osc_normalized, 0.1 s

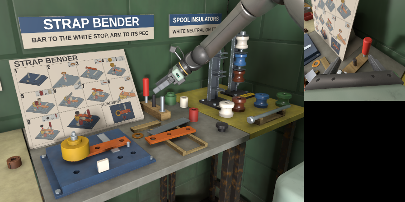R 722 101 121, 51 61 -60, 77 -64 0, 87. Camera -101 646 404, 80 -50 -33, -54 -84 -2

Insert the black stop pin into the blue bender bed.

[0.021, 0.023, -0.057, 0.000, 0.000, 0.000, 0.09]
